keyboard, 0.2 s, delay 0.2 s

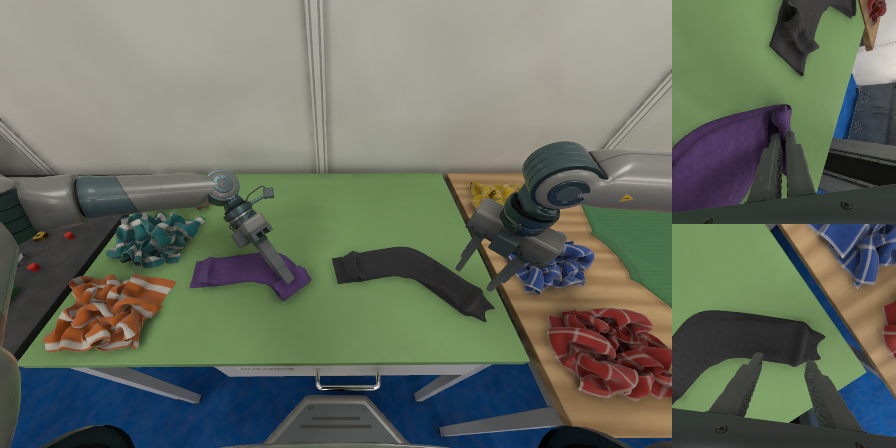R 299 464 272, 0 100 1, 71 1 -70, 57. L -120 541 308, 55 67 -50, 49 -74 -46, 7. Base. Head 0 48. Camera 1371, 0 75 67, 100 0 0

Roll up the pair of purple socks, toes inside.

L> d2 r2 s3 k1 z24
